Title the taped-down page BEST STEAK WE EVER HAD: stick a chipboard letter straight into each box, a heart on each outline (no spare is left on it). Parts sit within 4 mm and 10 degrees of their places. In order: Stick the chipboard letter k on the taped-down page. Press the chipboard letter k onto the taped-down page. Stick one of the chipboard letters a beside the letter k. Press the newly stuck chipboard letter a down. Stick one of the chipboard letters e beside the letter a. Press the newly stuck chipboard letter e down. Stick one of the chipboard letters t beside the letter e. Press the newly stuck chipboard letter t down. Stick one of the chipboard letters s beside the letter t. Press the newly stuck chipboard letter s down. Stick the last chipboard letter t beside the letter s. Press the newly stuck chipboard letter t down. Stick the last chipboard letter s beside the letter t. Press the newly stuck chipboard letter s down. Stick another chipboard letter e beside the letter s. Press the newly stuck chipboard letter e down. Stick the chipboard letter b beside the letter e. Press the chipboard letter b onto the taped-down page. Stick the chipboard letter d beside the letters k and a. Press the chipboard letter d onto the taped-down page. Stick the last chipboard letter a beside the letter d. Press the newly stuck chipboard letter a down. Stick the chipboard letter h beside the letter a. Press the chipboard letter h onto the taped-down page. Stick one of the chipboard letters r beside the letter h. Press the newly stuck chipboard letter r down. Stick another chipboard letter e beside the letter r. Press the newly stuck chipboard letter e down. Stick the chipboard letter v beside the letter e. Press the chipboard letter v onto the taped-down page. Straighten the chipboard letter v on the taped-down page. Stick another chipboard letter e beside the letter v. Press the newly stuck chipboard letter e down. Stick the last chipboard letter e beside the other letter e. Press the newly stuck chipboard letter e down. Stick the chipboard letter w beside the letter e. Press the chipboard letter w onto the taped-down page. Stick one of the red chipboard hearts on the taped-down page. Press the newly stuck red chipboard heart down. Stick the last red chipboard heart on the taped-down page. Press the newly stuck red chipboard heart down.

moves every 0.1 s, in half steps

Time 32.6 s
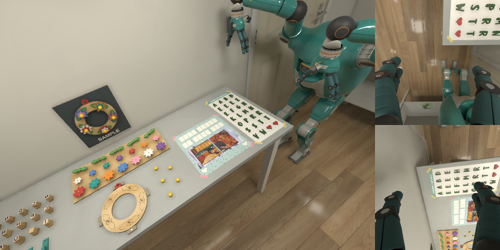C544 R554598498499600500547500412126t500425646i512574647m488574647e623568496 L617620406500600500453500588126t500575645i512426647m488426647e687576385

hold
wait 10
B501502498
B501505496
B501508495
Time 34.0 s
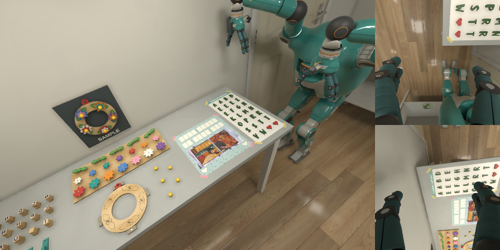C544 R554598498499600500547500412126t500425646i512574647m488574647e623568495 L617620406500600500454500589126t500575645i512426647m488426647e687576385

B502510494
B503512492
B503514489
B504516488
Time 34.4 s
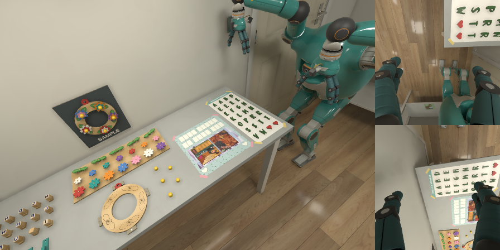C544 R555598497499600500544500410126t500425646i512574647m488574647e624568492 L615620403500600500456500590126t500575645i512426647m488426647e685576380

B505519487
B505521485
B505523483
B505524482
